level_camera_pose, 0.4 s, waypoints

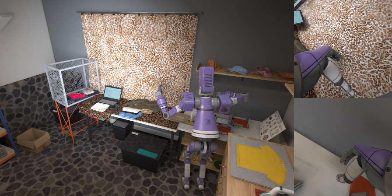R 948 1110 2096, 1 100 1, 45 -1 89, 38, tips 15 20 124, 24 73 125, 6 74 125, -10 40 66. L 241 883 2192, 77 2 64, 64 0 -77, 96, tips 15 12 123, 21 -106 124, 4 -106 125, -13 -107 122. Base. Camera 1340, 0 43 90, 100 -1 0
R737778774501600501545499589038t500500500i500500500m500500500r500500500 L560721798577502564564500423096t500500500i500500500m500500500r500500500 B500500500

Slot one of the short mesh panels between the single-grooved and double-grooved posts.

R702786768472595513542500591038
